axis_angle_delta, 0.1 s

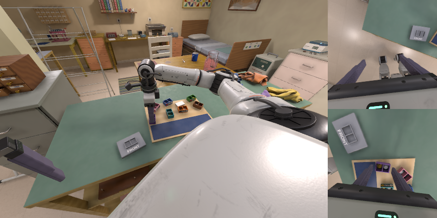R 450 -328 60, 0 0 -100, 73 -68 0, 70. L 350 106 225, 0 0 -100, 0 -100 0, 128. Base. Head -48 43. Camera 125 -62 496, 48 -54 -68, -75 -66 0

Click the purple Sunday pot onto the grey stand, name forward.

right position: 0.0 0.0 -0.5; rotation: 0.31 -0.03 -0.95 0.1
left position: 0.0 0.0 0.0
head: 0.1 0.0
